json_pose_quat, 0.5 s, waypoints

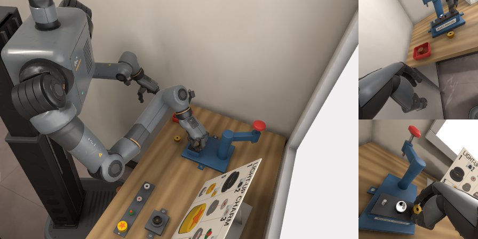R 518 -45 77, 1 0 -100, 72 -70 0, 20, tips 16 27 123, 25 65 125, 6 62 125, -13 42 57. L 314 236 44, -10 -1 -99, -99 -5 10, 40, tips 17 -18 123, 26 -75 124, 6 -75 125, -13 -40 67. Base. Camera 386 -759 932, 6 70 -71, 100 -2 6
{"right": {"position": [0.518, -0.045, 0.077], "rotation": [0.001, -0.921, -0.389, -0.003], "gripper": 0.020, "thumb": [0.016, 0.027, 0.123], "index": [0.025, 0.065, 0.125], "middle": [0.006, 0.062, 0.125], "ring": [-0.013, 0.042, 0.057]}, "left": {"position": [0.314, 0.236, 0.044], "rotation": [0.040, 0.724, -0.688, -0.035], "gripper": 0.040, "thumb": [0.017, -0.018, 0.123], "index": [0.026, -0.075, 0.124], "middle": [0.006, -0.075, 0.125], "ring": [-0.013, -0.040, 0.067]}, "base": [0.000, 0.000, 0.000]}

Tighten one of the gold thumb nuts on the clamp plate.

{"right": {"position": [0.518, -0.043, 0.086], "rotation": [-0.003, -0.789, -0.614, -0.003], "gripper": 0.033, "thumb": [0.017, 0.022, 0.123], "index": [0.026, 0.072, 0.124], "middle": [0.006, 0.072, 0.124], "ring": [-0.013, 0.041, 0.062]}, "left": {"gripper": 0.041, "ring": [-0.013, -0.040, 0.066]}}
